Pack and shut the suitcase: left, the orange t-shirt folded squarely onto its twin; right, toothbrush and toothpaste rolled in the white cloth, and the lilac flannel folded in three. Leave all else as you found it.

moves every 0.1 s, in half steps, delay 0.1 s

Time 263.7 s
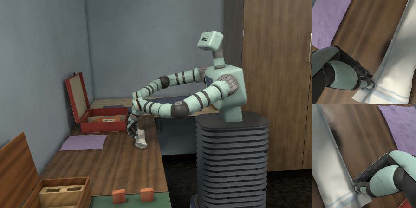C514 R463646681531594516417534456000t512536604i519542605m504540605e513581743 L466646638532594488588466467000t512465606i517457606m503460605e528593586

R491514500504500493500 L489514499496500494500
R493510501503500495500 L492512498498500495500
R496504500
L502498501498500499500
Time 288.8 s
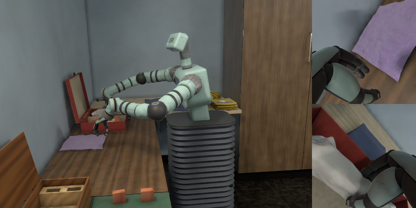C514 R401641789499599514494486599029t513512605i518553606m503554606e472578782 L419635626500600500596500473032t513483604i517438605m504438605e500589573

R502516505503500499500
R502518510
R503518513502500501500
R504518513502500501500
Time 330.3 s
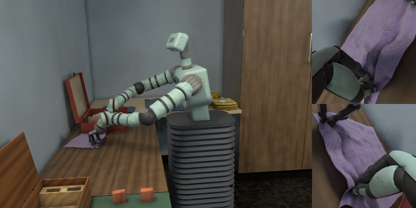C514 R408652680500600500410500457000t512532605i517541605m502540605e467592754 L403657644498600501593502462000t513474603i517464603m504464604e487603596

R515498496 L523484485499496497500
R519500494 L528488480499496497500
R526502488 L534492477500496500500
R533500483 L539494475501496498500
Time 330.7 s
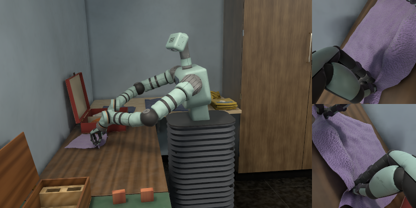C514 R411653679499600500410499457000t512532605i517541605m502540605e467593754 L408654640499600501594501466000t513473603i518464603m504464604e492602588

R538500483 L541494471499496497500
R541500480 L545494469499496497500
R543500477501500498500 L546496467
R545500473i499485493 L547498465
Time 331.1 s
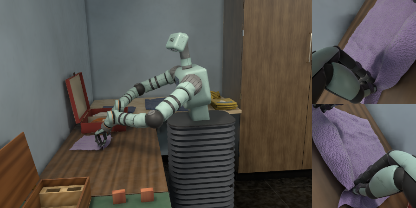C514 R419653674499600500410499457000t512532605i517541605m502541605e468595753 L417654633500600501595500469000t513473603i518464603m504464604e499601580

R547500470e499504479 L547500463
R547500470 L549500464
R548500471 L551500465
R551498474m503493496 L554500469
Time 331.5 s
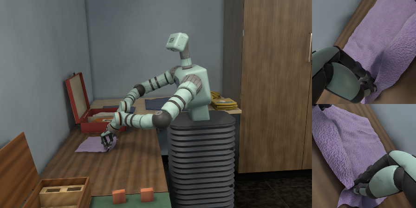C514 R428654668500600500410500457000t512532605i518541605m502541605e468596750 L426654626500600501595500469000t513473603i518464603m504464604e506600573

R555500480 L555498476
R556500486502500501500m502492496 L556498481
R556498490 L557500484
R556498490 L557500484
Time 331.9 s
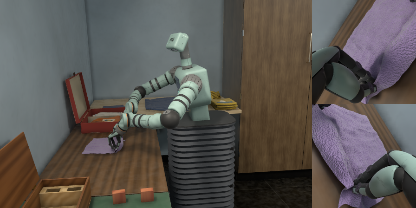C514 R441654662499600500410499457000t512533605i518541605m505542606e469600746 L440654620500600501595500469000t513473603i518464603m504464604e518597564

R555500494 L555498488
R553500497e505508494 L553498493
R551500501e503506495 L549498496
R547500504 L546498498
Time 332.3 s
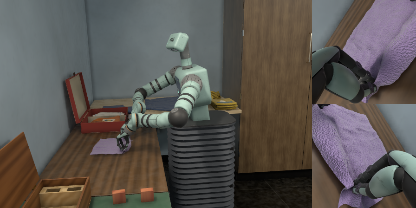C514 R451654660499600500410499457000t512533605i518541605m504542606e470602745 L450654618500600501595500469000t513473603i518464603m504464604e525594561

R543500504 L541500498
R538500505 L538500499
R535500506 L535500502
R530498506 L530498502
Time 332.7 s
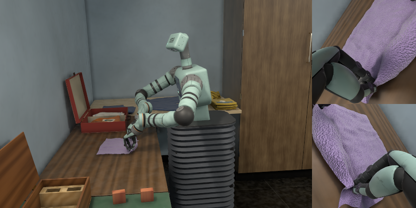C514 R461654660499600499410499457000t512533605i518541605m504542606e471604745 L460655618500600501595500469000t513473603i518464603m504464604e531592558

R525498508 L524498501
R519500507 L520498501
R511500505
L503498499
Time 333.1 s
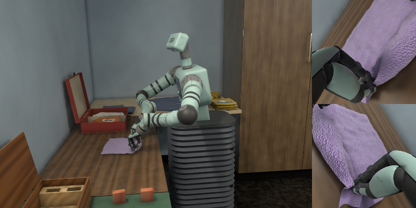C514 R466655660499600499410499457000t512533605i518541605m504542606e473606745 L465655619500600501595500469000t513473603i518464603m504464604e535591557

hold
hold
R496494504 L495494502
R491490504503500499500 L489490504
R487486504 L484486505497500501500
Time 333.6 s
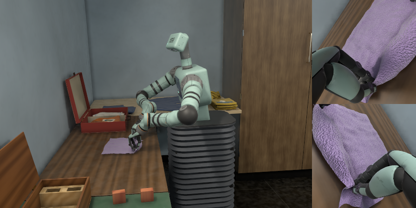C514 R466654661499600500410499457000t512533605i518541605m504542606e472606745 L465654619500600501595500469000t513473603i518464603m504464604e534591557

R482484504 L479482505
R479482503 L476478508
R476478504 L473476509
R476474504 L472472506
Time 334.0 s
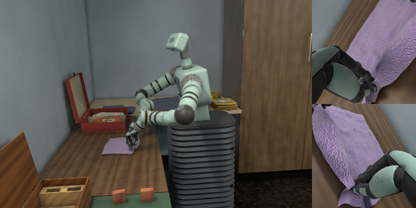C514 R461651661500600501410500457000t512533605i518541605m504542606e471603745 L460651620500600500595500469000t513473603i518464603m504464604e529591558

R474470503 L470468505499502502500
R472468502e488472501 L469466504
R472466502 L470462503
R472464502 L468460502
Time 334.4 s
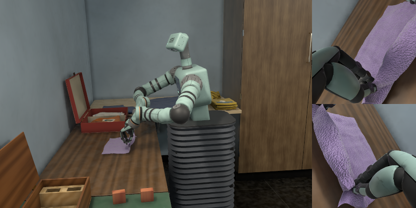C514 R456646661500600501410500457000t512533605i518541605m504542606e469599746 L454645621500600500595500468000t513473603i518464603m504464604e525590559

R470464503 L465460503
R465464503 L462460503
R463466502 L460464504
R461472503 L458470503
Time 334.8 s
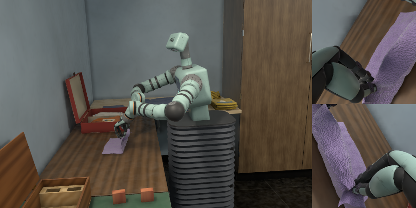C514 R447638661500600501410500457000t512533605i518541605m504542606e466592746 L444636621500600500595500468000t513473603i518464603m504464604e517586561

R459480502500500500500 L456478503498500499500
R461498503500500496500 L459496502497500496500
R462514503501500494500 L461516503498500495500
R465522503503500495500 L463524502498500495500
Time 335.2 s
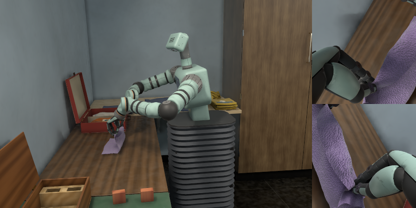C514 R438636661502600502410503457000t512533605i518541605m504542606e466591746 L434634621502600499595497468000t513473603i518464603m504464604e510588566

R470524503503500495500 L468526502496498494500
R474524503503500495500 L471524504
R477520502502500496500 L476520504497500496500
R481518502501500498500 L481518502497500496500
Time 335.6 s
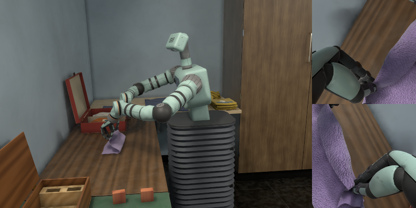C514 R432641661507600504410508457000t512533605i518541605m504542606e466592744 L428640621506600497595493469000t513473603i518464603m504464604e505591569

R486516502501500498500 L485516504499500497500
R487512503501500498500 L487512503499500497500
R492508503501500498500 L490508502
R496504503 L496504503
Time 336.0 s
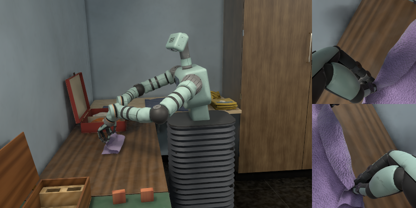C514 R428646662509599505410511457000t512533605i518541605m504542606e467594741 L423645622510599496594490469000t513473603i518464603m504464604e501594573

hold
hold
L502496501
hold
R496500503 L495500502
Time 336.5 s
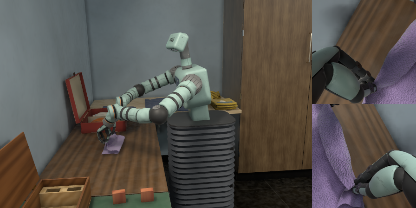C514 R427647662509599506410511457000t512533605i518541605m504542606e467594741 L423645622509599496594490469000t513473603i518464603m504464604e501594573

R487504503498500499500 L486502502
R481508502 L479506503
R479512503 L474510503
R478514504499502502500 L474514503500500500500
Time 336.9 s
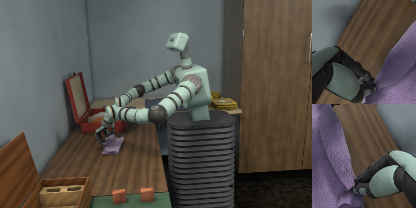C514 R424649662510599505411511457000t512533605i518541605m504542606e468594739 L419647622510599496594490469000t513473603i518464603m504464604e498595577

R479514503 L477514502
R483512503 L481510502
R489508504 L486508502
R496502503 L495504502500500500500
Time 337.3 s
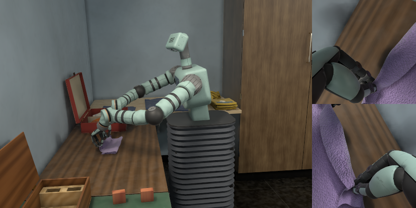C514 R419652662510599505410511457000t512533605i518541605m504542606e468595737 L414651622510599497594489469000t513473603i518464603m504464604e495597581

hold
hold
R504494502 L508494502
R505494503 L513492502
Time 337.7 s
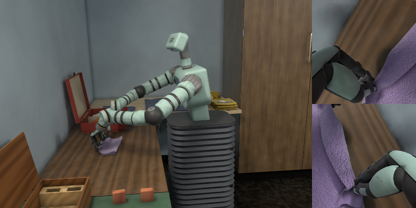C514 R419653662510599505410511457000t512533605i518541605m504542606e468595737 L413651622510599497594489469000t513473603i518464603m504464604e496597580

R508494502499498502500 L517492502499500502500
R511494501 L521492504
R513494502499500502500 L523492503501500503500
R514494503496500503500 L526494502
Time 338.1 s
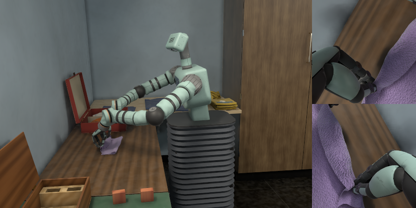C514 R420652662509600504410510457000t512533605i518541605m504542606e468596738 L417650622509600496594490469000t513473603i518464603m504464604e499597577

R514498503497500505500 L530500502502500505500
R514502503497500505500e500502509 L530504502503500508500
R513504502496500507500 L527506500503500508500
R510504503496500507500 L521508499504500506500
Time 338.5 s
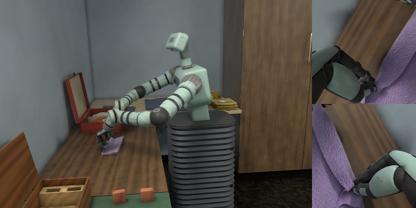C514 R422652662505600502410506456000t512533605i518541605m504542606e468596740 L422651622505600498595495469000t513473603i518464603m504464604e503598574

R508506502 L517510502504500506500
R507506504498500504500 L513510502501500507500
R505504503498500504500 L508508502502500505500
R504502502 L506504501503500504500
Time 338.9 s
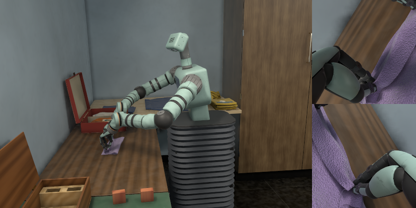C514 R424654662501600500410501456000t512533605i518541605m504542606e469598742 L425654622499600500595500469000t513473603i518464603m504464604e508600572

R504500502499500502500 L504502502
L502500501499500502500
R501498503 L502500501
hold
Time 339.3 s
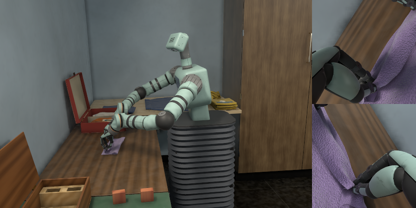C514 R424655662500600500410500456000t512532605i518541605m504542606e469599742 L426654622497600501595503469000t513473603i518464603m504464604e509601571

hold
hold
hold
hold
R502486501 L502484501
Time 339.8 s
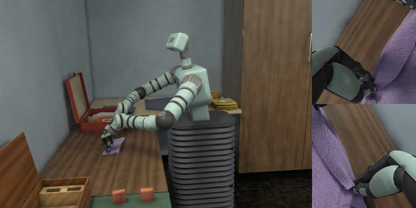C514 R424655662500600500410500456000t512533605i518541605m504542606e469599742 L426655622497600501595503469000t513473603i518464603m504464604e509601572

R502474501 L501470503
R504462502 L501458503
R503456504 L502448501498502499500
R503448504500502500500 L501440503
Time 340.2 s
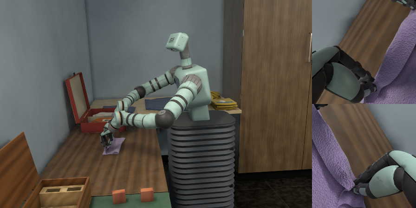C514 R424650662500600500410500456000t512533605i518541605m504542606e468597743 L425650622497600501595503469000t513473603i518464603m504464604e508598570

R502440501 L501434503
R503432499 L501426503
R504426502498502499500 L499420502499502502500
R505418503498506499500e486454502 L497414501499506502500
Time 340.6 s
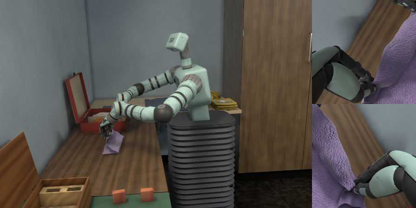C514 R424638661500600500410500457000t512532605i518541605m504542606e466591744 L425636622498600500595502468000t513473603i518464603m504464604e507591568

R506412501498510499500 L495408502497510501500
R509406500498512499500 L490404502497510501500
R512402499497514501500 L487402503496512503500
R516404499496520500500 L483404503494520504500
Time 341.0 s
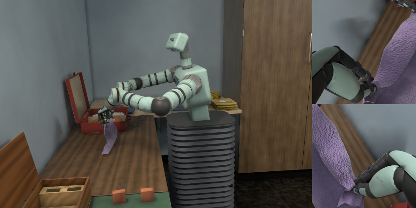C514 R425617661500600498406499465000t512532605i518541605m504542606e463578744 L423614621496600498592503461000t513473603i518464603m504464604e503578567

R519406498494528499500 L479408505491526504500
R521412495494532499500 L474412507490530506500
R524418492494534499500 L469418509492532507500
R523432489494536499500 L469432509492530507500
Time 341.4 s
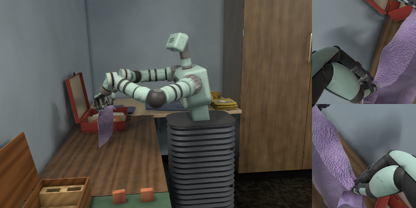C514 R429597660499600493401498486000t512532605i518541605m504542606e462564740 L417594622491599494582503443000t513473603i518465603m504464604e496571572

R521446488494534499500 L471448508490530506500
R520460488494532499500 L475460510490528506500
R517468488494530499500 L479466512492526507500
R515472488496528500500 L482474513493524505500i497515491
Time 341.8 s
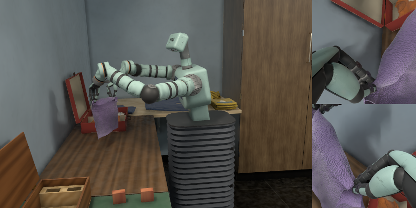C514 R433587657498599488400499509000t513532605i518541605m504542606e464555734 L411584623486599490569503427000t513473603i517465603m504464604e491568577

R515478488496524500500 L484480514493522505500
R513484488496522500500 L487484513493520505500
R512488490496518500500 L490488511494516504500
R508492493497514501500 L493492510496512504500
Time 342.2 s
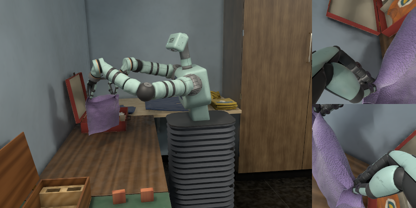C514 R435583654495599485404499528000t513532605i518541605m504541606e466548728 L407580626480597488554501416000t512473603i517465603m504464604e486567582

R506496496497512501500 L496494509496510503500
R505496498 L499496506497506501500
L500496504
hold
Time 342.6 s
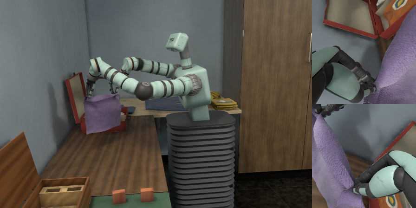C514 R436582652493598484407500536000t513532605i518541605m504541606e468546725 L405580627478597487548499412000t512473603i517465603m504464604e484566585

L504496502
hold
hold
hold
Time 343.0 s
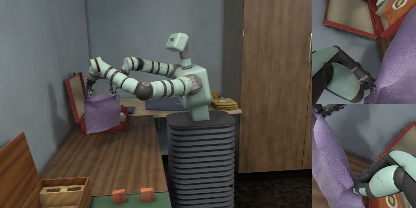C514 R436582652493598484407500536000t513532605i518541605m504541606e468546725 L405580627478597487548499412000t512473603i517465603m504464604e484566585

R504498504
hold
R504496502
hold
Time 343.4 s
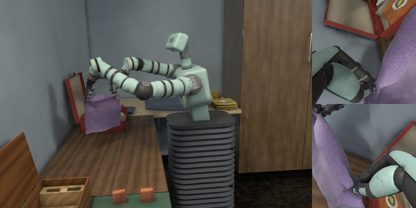C514 R436582652493598484407500536000t513532605i518541605m504541606e468546726 L405580627478597487548499412000t512473603i517465603m504464604e484566585

hold
hold
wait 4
B500498500
B500490500
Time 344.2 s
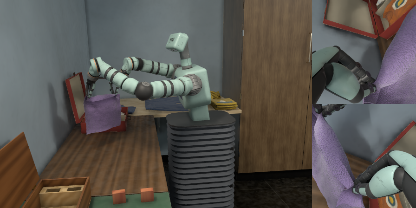C514 R436582652494598484407500536000t513532605i518541605m504541606e468546726 L405580627478597487548499412000t512473603i517465603m504464604e484566585

B500478500
B500464500
B500453500
B500445500
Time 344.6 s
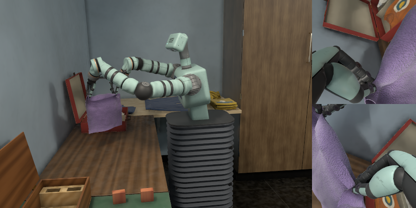C514 R436582660493599485407499536000t513532605i518541605m504541606e467545736 L404580635478597488548500412000t512473603i517465603m504464604e483566594

B500441500
B500441500
B500445500
B500453500
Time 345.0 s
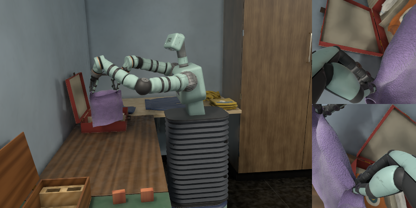C514 R434582690494598484407500536000t513532605i518541605m504541606e465546766 L403579666478597487548499412000t512473603i517465603m504464604e482566625

B500462500
B500474500
B500488500
B500498494
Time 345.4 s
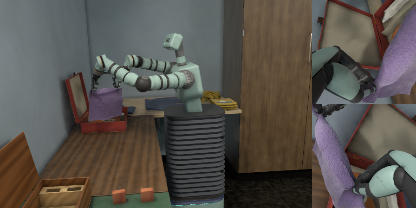C514 R433582706494598483407500536000t513532605i518541605m504541606e465546778 L402579681478597486548499412000t512473603i517465603m504464604e481566637

B500501484
B500501471
B500501459
R502496514498502499500 B500500448
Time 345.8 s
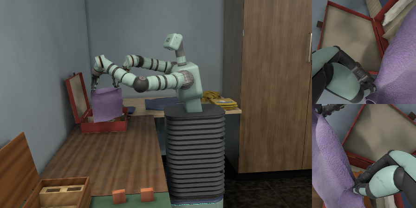C514 R431582711492599485409499542000t513532605i518541605m504541606e468546786 L398580688477597489542500409000t512473603i517465603m504464604e472566644

B500499439
B500500433
B500500429
B500500427
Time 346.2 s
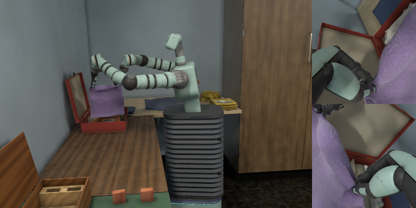C514 R428582735490598486418500557000t513533605i518541605m504541606e475545798 L391579718475597492527499404000t512473603i517465603m504464604e459566658

B500500428
B500500431
B500500436
B500500445
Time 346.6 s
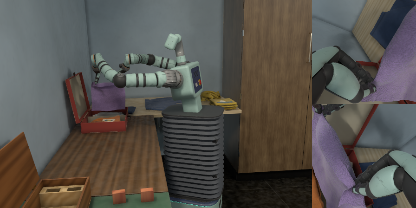C514 R430582767487598488434500575000t513533605i518541605m504541606e493545819 L390580759474597499502499400000t512473603i517465603m504464604e440566688

B500500455
B500500466
B500500478
hold
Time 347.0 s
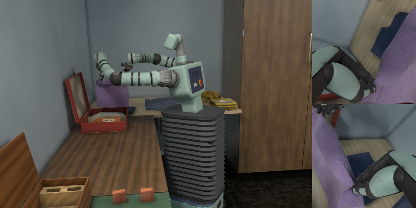C514 R434582782486598490444500583000t513533605i518541605m504541606e501545825 L394579779474597502490499400000t512473603i517465603m504464604e435566699

hold
hold
hold
hold
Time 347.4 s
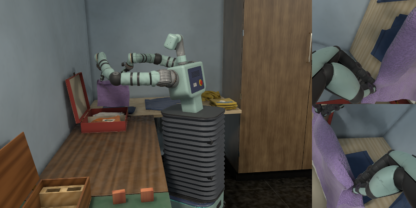C514 R434582784486598490445500584000t513533605i518541605m504541606e502545825 L394580781474597502489499401000t512473603i517465603m504464604e435566701

hold
hold
hold
hold
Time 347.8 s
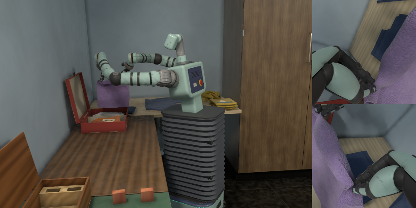C514 R434582784486598490445500584000t513533605i518541605m504541606e502545826 L394580782474597502489499401000t512473603i517465603m504464604e435566701

hold
hold
hold
hold
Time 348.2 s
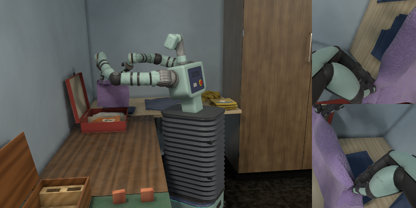C514 R434582784486598490445500584000t513533605i518541605m504541606e502545825 L394580782474597502489499401000t512473603i517465603m504464604e435566701

hold
hold
hold
hold
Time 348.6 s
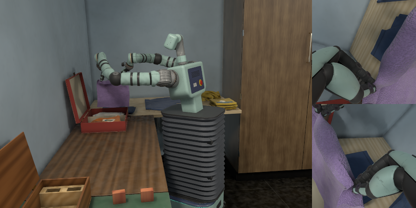C514 R434582784486598490445500584000t513533605i518541605m504541606e502545825 L394580782474597502489499401000t512473603i517465603m504464604e435566701

hold
hold
hold
hold
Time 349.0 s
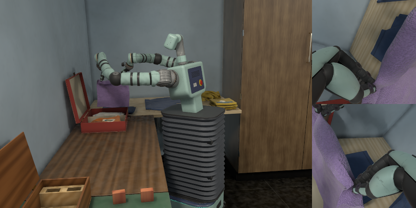C514 R434582784486598490445500584000t513533605i518541605m504541606e502545825 L394580782474597502489499401000t512473603i517465603m504464604e435566701

hold
hold
hold
hold
